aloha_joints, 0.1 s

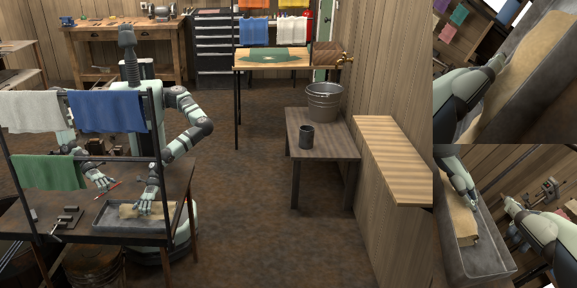R joints 124 18 5 110 -37 27 -58, 565 -109 799, 37 27 -89, 73 51 46, 0, tips 54 80 67, 19 67 88, 4 71 93, -11 66 89. L joints 80 30 77 90 21 43 -68, 626 64 720, 32 -7 -94, -92 21 -33, 0, tips 54 -81 67, 19 -67 88, 4 -71 93, -11 -66 89. Torso joints 592. Base. Camera 1912 309 1724, -88 4 -47, 7 100 -4
[1.399, 0.519, 1.347, 1.570, 0.364, 0.755, -1.190, 0.00, 0.054, -0.081, 0.067, 0.019, -0.067, 0.088, 0.004, -0.071, 0.093, -0.011, -0.066, 0.089, 2.169, 0.310, 0.086, 1.920, -0.653, 0.476, -1.010, 0.00, 0.054, 0.080, 0.067, 0.019, 0.067, 0.088, 0.004, 0.071, 0.093, -0.011, 0.066, 0.089, 0.592, 0.000, 0.000, 0.000]

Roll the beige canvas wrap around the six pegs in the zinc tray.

[1.399, 0.533, 1.340, 1.602, 0.361, 0.773, -1.185, 0.00, 0.054, -0.081, 0.067, 0.019, -0.068, 0.088, 0.004, -0.071, 0.093, -0.011, -0.066, 0.089, 2.169, 0.310, 0.086, 1.920, -0.653, 0.476, -1.010, 0.00, 0.054, 0.080, 0.066, 0.019, 0.067, 0.088, 0.004, 0.071, 0.093, -0.011, 0.066, 0.088, 0.592, 0.000, 0.000, 0.000]
